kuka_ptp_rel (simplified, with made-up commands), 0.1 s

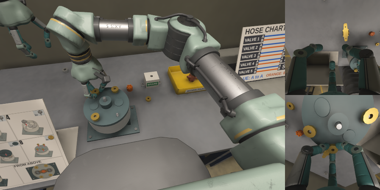R joints 91 -2 -85 84 -129 118 124, 461 99 169, 0 0 -100, -22 98 0, 20, tips 0 -18 146, 17 8 146, -16 9 146. L joints 116 34 -109 69 -107 115 -66, 590 274 289, 0 0 -100, 50 -87 0, 59, tips 0 37 147, 33 -19 147, -32 -19 147. Torso joints 347. Camera 102 -12 574, 60 -11 -79, -18 -98 0

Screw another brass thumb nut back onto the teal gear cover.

R: PTP_REL {A1 -1.04, A2 -0.25, A3 1.54, A4 -0.10, A5 -2.65, A6 2.41, A7 10.32}
R: GRIP(5.7)
L: PTP_REL {A1 0.04, A2 -0.05, A3 -0.04, A4 -0.13, A5 0.02, A6 0.07, A7 -0.13}
L: GRIP(58.4)
